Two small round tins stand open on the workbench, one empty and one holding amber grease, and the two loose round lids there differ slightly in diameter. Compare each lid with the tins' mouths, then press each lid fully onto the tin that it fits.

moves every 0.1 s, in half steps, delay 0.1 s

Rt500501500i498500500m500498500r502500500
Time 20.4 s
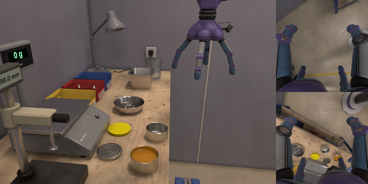C521 R566558457500600500460500408196t500390679i609500679m500609679r391500679 L601546215470594485472506596195t500610679i610500679m500390679r390500679

Rt500505501i492500502m500492502r508500502
Rt500512504i483500505m500483505r517500505
Rt500513504i482500505m500482505r518500505
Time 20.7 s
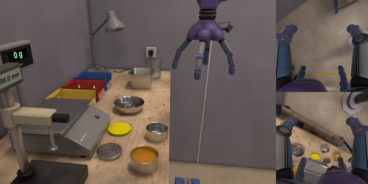C521 R566558457500600500460500408195t500392679i606500680m500606680r394500680 L601546215470594485472506596195t500610679i610500679m500390679r390500679

Rt500510503i482500504m500482504r518500504
Rt500506501i482500503m500484503r518500503
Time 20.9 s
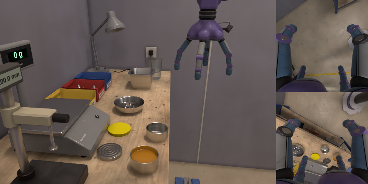C521 R566558457500600500460500408174t500401682i595500683m500595683r405500683 L601546215470594485472506596195t500610679i610500679m500390679r390500679

Rt500505500i482500502m500487501r518500502
Rt500505500i482500501m500491500r518500501
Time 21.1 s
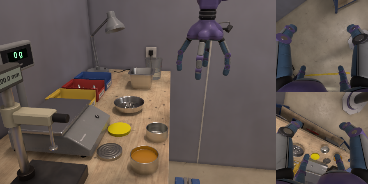C521 R566558457500600500460500408159t500406683i584500685m500585685r416500685 L601546215470594485472506596195t500610679i610500679m500390679r390500679

Rt500506499i482500500m500494499r518500500
Rt500507499i485500499m500494499r518500499
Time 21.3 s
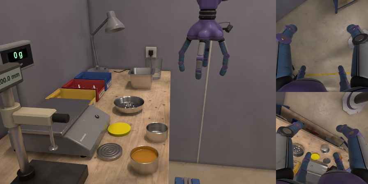C521 R566558457500600500460500408149t500410683i573500686m500578685r427500686 L601546215470594485472506596195t500610679i610500679m500390679r390500679

Rt500509499i488500499m500494499r518500499
Rt500511498i491500498m500494498r517500497
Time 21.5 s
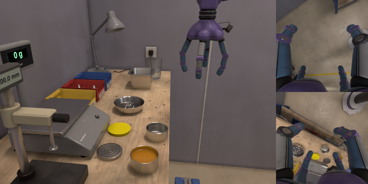C521 R566558457500600500460500408141t500414683i562500686m500574685r438500686 L601546215470594485472506596195t500610679i610500679m500390679r390500679

Rt500512498i493500498m500494499r517500497
Rt500512497i495500498m500494498r517500496
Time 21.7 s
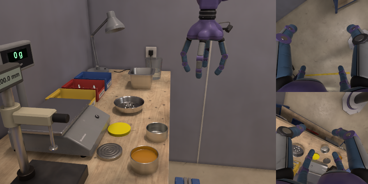C521 R566558457500600500460500408130t500421682i556500685m500570684r449500685 L601546215470594485472506596195t500610679i610500679m500390679r390500679

Ri495500498m500494498r516500495
R498500499498500501500i495500497m500495498r516500494
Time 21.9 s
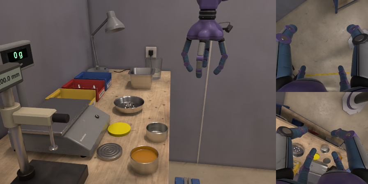C521 R566558457500600500460500408118t500429680i553500683m500567683r459500682 L601546215470594485472506596195t500610679i610500679m500390679r390500679

R495502497497500503500i495500498m500495498r516500494
R492504494497500503500i496500497m500495498r515500493
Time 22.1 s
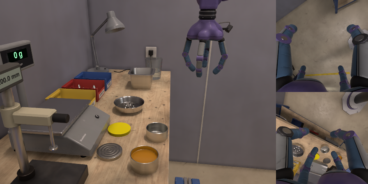C521 R566558457500600499460499408111t500433679i549500682m500563681r469500679 L601546215470594485472506596195t500610679i610500679m500390679r390500679

R489506491495498506500i497500498m500496498r515500492
R486506490492498507500r514500492
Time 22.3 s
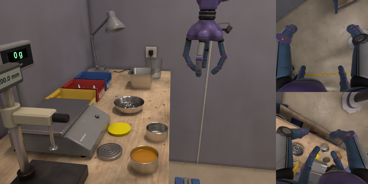C521 R565559457499600498460498408108t500433679i547500680m500560680r479500675 L601546215470594485472506596195t500610679i610500679m500390679r390500679

R484506488488498510500r514500491
R479506486488500510500r513500490
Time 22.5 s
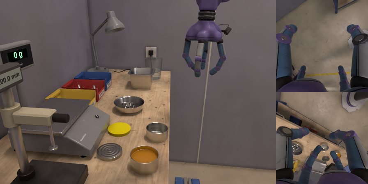C521 R563559455496600495461494408105t500433679i545500679m500557679r488500670 L601546215470594485472506596195t500610679i610500679m500390679r390500679

R474506483487500512500r513500490
R471506482486500515500r512500489
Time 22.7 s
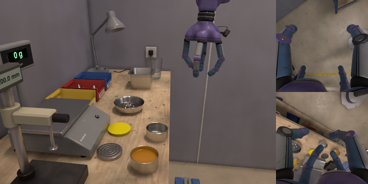C521 R561560454493599491462489408105t500433679i545500679m500557679r496500664 L601546215470594485472506596195t500610679i610500679m500390679r390500679

R469504480482500516500r511500489
R464502478481500519500r511500488
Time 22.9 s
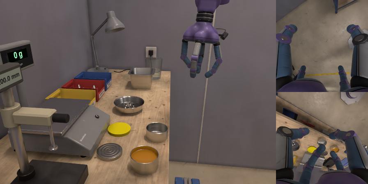C521 R558561452488598486463482409105t500433679i545500679m500557679r504500658 L601546215470594485472506596195t500610679i610500679m500390679r390500679

R460502479481502519500r510500488
R458498479479502521500r509500487
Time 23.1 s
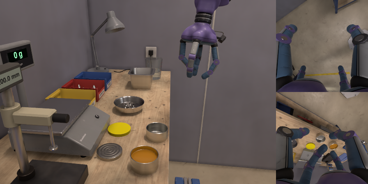C521 R554561449482596479464474410105t500433679i545500679m500557679r511500650 L601546215470594485472506596195t500610679i610500679m500390679r390500679

R456494478478504524500r509500487
R452492479477506526500r508500487
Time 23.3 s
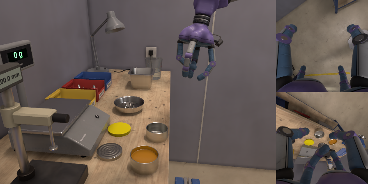C521 R549561447475593473465465413105t500433679i545500679m500557679r517500643 L601546215470594485472506596195t500610679i610500679m500390679r390500679

R449488484475508527500r507500487
R446484489475510529500r505500488
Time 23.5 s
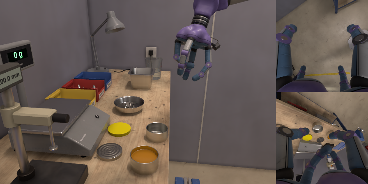C521 R544559444466588466467455417105t500433679i545500679m500557679r522500635 L601546215470594485472506596195t500610679i610500679m500390679r390500679

R443480492475514529500r503500491
R441476497473516529500r501500492
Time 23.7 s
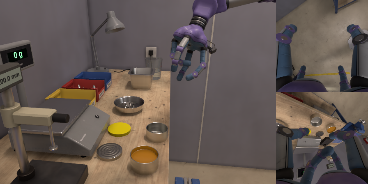C521 R538558443457581460469445422105t500433679i545500679m500557679r526500627 L601546215470594485472506596195t500610679i610500679m500390679r390500679

R441474506473518529500r500500494
R442472516474522531500r500500494
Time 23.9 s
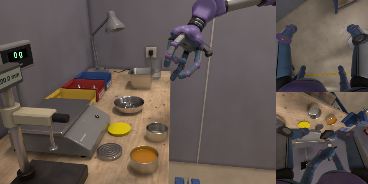C521 R531555442447572455471435430105t500433679i545500679m500557679r527500622 L601546215470594485472506596195t500610679i610500679m500390679r390500679

R443470526474526531500r499500494
R444470536471528530500
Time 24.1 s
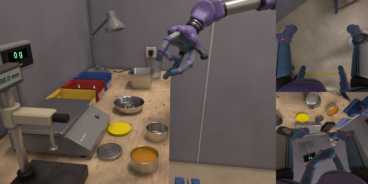C521 R525551443436561454473426438105t500433679i545500679m500557679r526500618 L601546215470594485472506596195t500610679i610500679m500390679r390500679

R445472546471532530500
R451474557471534530500
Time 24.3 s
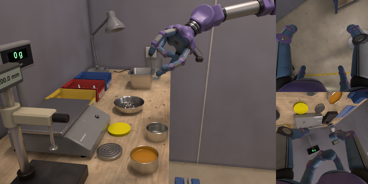C521 R519548447426550455476418449105t500433679i545500679m500557679r526500614 L601546215470594485472506596195t500610679i610500679m500390679r390500679

R455474566469538528500
R463478570466538525500
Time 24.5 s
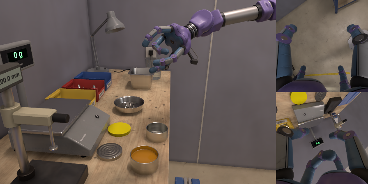C521 R513544453416537460479411460105t500433679i545500679m500557679r526500613 L601546215470594485472506596195t500610679i610500679m500390679r390500679

R473484563463534522500
R480490550462530520500
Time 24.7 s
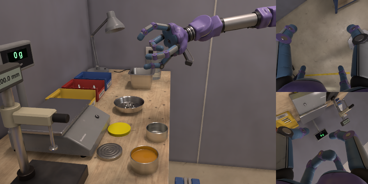C521 R509542461409525468483405474105t500433679i545500679m500557679r526500613 L601546215470594485472506596195t500610679i610500679m500390679r390500679

R485494540464526517500
R487500533463524516500
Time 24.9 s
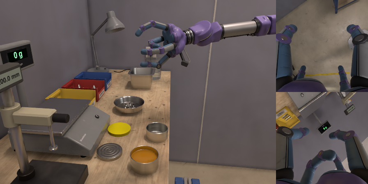C521 R507540467404515476487401490105t500433679i545500679m500557679r526500613 L601546215470594485472506596195t500610679i610500679m500390679r390500679

R488506529462522512500
R489514524463522509500
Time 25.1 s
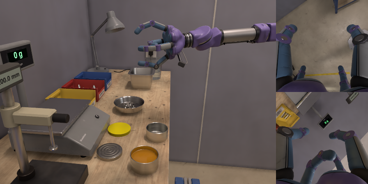C521 R505539471402507483492400504105t500433679i545500679m500557679r526500613 L601546215470594485472506596195t500610679i610500679m500390679r390500679

R489518518463520509500
R487524512462518507500
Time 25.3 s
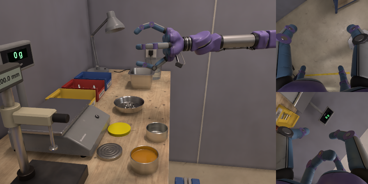C521 R504541474401502490496402518105t500433679i545500679m500557679r526500613 L601546215470594485472506596195t500610679i610500679m500390679r390500679

R485530507463518503500
R484534501465516500500
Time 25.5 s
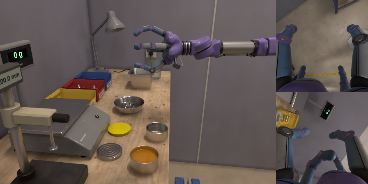C521 R503543476400498496500405532105t500433679i545500679m500557679r526500613 L601546215470594485472506596195t500610679i610500679m500390679r390500679

R480536498464516499500
R478540503461516497500
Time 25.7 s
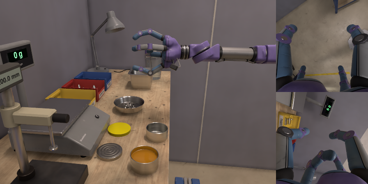C521 R501547476400498502503410544105t500433679i545500679m500557679r526500613 L601546215470594485472506596195t500610679i610500679m500390679r390500679

R478546509460518493500
R476552518459522490500
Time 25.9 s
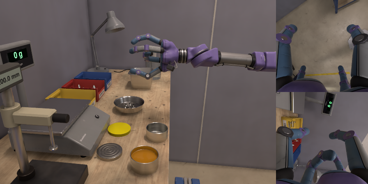C521 R499551476400500508505418556105t500433679i545500679m500557679r526500613 L601546215470594485472506596195t500610679i610500679m500390679r390500679

R474558523460524485500
R475562522459524483500
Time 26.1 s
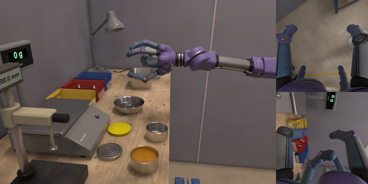C521 R497557479401506515506427568105t500433679i545500679m500557679r526500613 L601546215470594485472506596195t500610679i610500679m500390679r390500679

R477564515461524481500
R480566504464520480500
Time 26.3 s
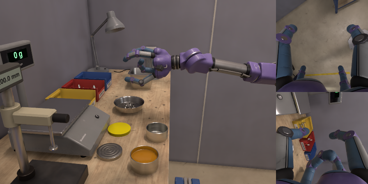C521 R494564481403514522508438578105t500433679i545500679m500557679r526500613 L601546215470594485472506596195t500610679i610500679m500390679r390500679

R480564489466516479500
R481560479466514479500
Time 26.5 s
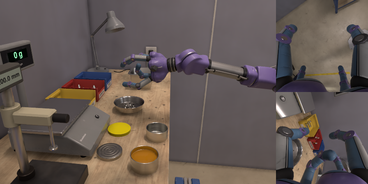C521 R492571482407525526510448585105t500433679i545500679m500557679r526500613 L601546215470594485472506596195t500610679i610500679m500390679r390500679

R481556466468510478500
R483552457470508478500
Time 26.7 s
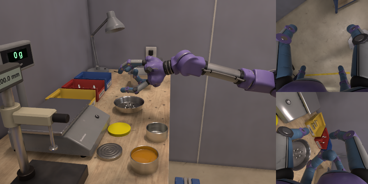C521 R490578480410535527511459590105t500433679i545500679m500557679r526500613 L601546215470594485472506596195t500610679i610500679m500390679r390500679

R485546452473506479500
R486540448475502480500
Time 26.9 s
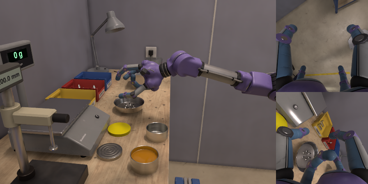C521 R488584475414545525511468594105t500433679i545500679m500557679r526500613 L601546215470594485472506596195t500610679i610500679m500390679r390500679

R488536447478500482500
R490530447480500481500
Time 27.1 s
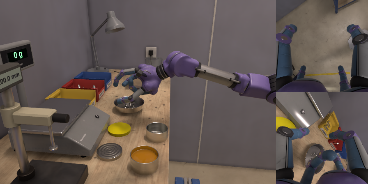C521 R487589469418553521510476597105t500433679i545500679m500557679r526500613 L601546215470594485472506596195t500610679i610500679m500390679r390500679

R492526448480500483500
R493522450483498484500
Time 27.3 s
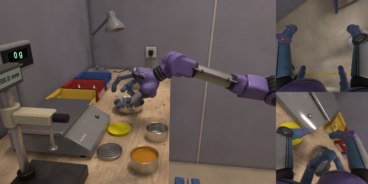C521 R486593464421559517508483598105t500433679i545500679m500557679r526500613 L601546215470594485472506596195t500610679i610500679m500390679r390500679

R494518454485498486500
R495512458488498487500
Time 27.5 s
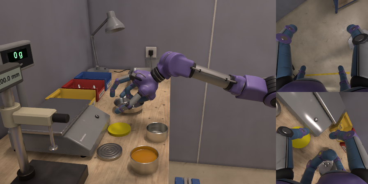C521 R485595458425565512507490599105t500433679i545500679m500557679r526500613 L601546215470594485472506596195t500610679i610500679m500390679r390500679

R496510461490498488500
R498508467493498490500
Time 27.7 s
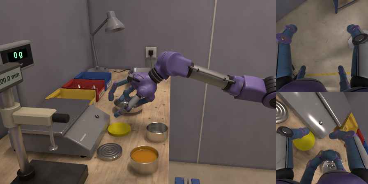C521 R485597453428568509506494600105t500433679i545500679m500557679r526500613 L601546215470594485472506596195t500610679i610500679m500390679r390500679

R499506471493496492500
R499504477494498494500
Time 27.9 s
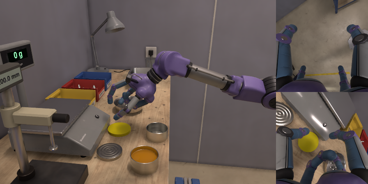C521 R485598449430571506505496600105t500433679i545500679m500557679r526500613 L601546215470594485472506596195t500610679i610500679m500390679r390500679

R499504484496498495500
R498502488497498497500
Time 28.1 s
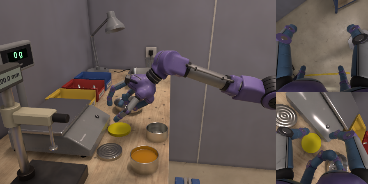C521 R485599447432573504504499600105t500433679i545500679m500557679r526500613 L601546215470594485472506596195t500610679i610500679m500390679r390500679

R500502494
hold
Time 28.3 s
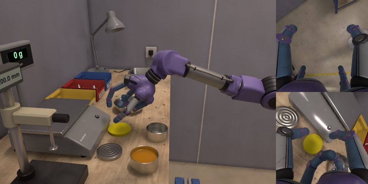C521 R484599445433574503503500600105t500433679i545500679m500557679r526500613 L601546215470594485472506596195t500610679i610500679m500390679r390500679

hold
hold
R500512500
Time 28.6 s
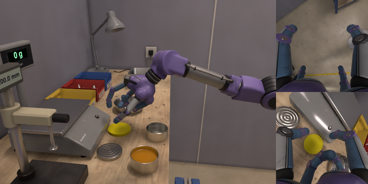C521 R485599445433574502503500600105t500433679i545500679m500557679r526500613 L601546215470594485472506596195t500610679i610500679m500390679r390500679

R500524500
R500540500
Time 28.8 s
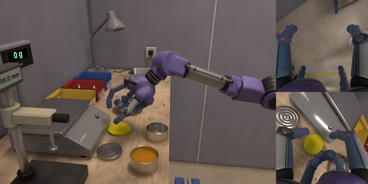C521 R485601445433574502503500600105t500433679i545500679m500557679r526500613 L601546215470594485472506596195t500610679i610500679m500390679r390500679

R500546500
R501552502
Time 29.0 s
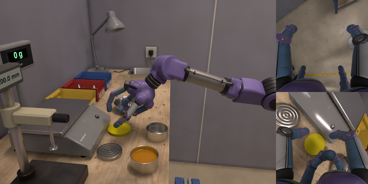C521 R485605445433574502503500600105t500433679i545500679m500557679r526500613 L601546215470594485472506596195t500610679i610500679m500390679r390500679

R501552502
R500544500
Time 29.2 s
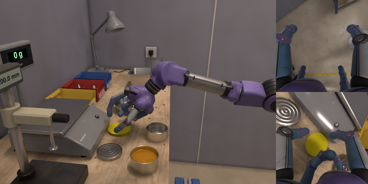C521 R484611445433574502503500600105t500433679i545500679m500557679r526500613 L601546215470594485472506596195t500610679i610500679m500390679r390500679

R500534500
R500522500
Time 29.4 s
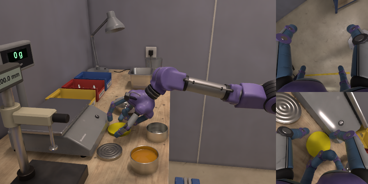C521 R484615445433574502503500600105t500433679i545500679m500557679r526500613 L601546215470594485472506596195t500610679i610500679m500390679r390500679

R500516500
hold
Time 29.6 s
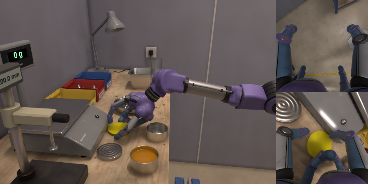C521 R484617445433574502503500600105t500433679i545500679m501557679r526500613 L601546215470594485472506596195t500610679i610500679m500390679r390500679

R500508500m499500500
Rm498500500
Rm497501501
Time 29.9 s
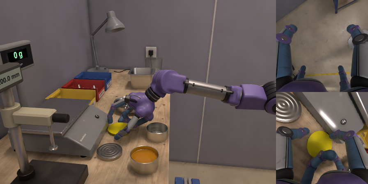C521 R484617445433574502503500600105t500433679i545500679m501557679r526500613 L601546215470594485472506596195t500610679i610500679m500390679r390500679

Rm496501501
R500504500m495501501
R500502500m494501501
hold
Rm500501500
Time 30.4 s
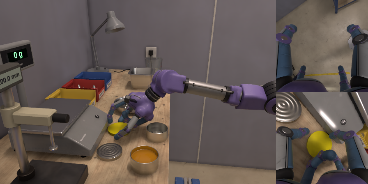C521 R484617445433574502503500600105t500433679i545500679m500557679r526500613 L601546215470594485472506596195t500610679i610500679m500390679r390500679

Rm500501499
Rm501501499
Rt500514500m500502499
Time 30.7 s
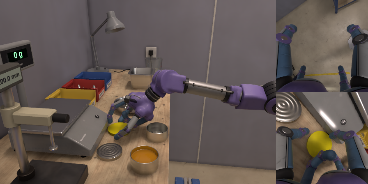C521 R484617445433574502503500600105t500433679i545500679m500557679r526500613 L601546215470594485472506596195t500610679i610500679m500390679r390500679

Rt500517500
Rm499500500
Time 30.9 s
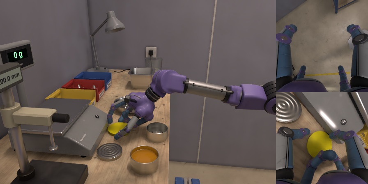C521 R484617445433574502503500600099t500439679i545500679m500558678r526500613 L601546215470594485472506596195t500610679i610500679m500390679r390500679

hold
Rm500498501
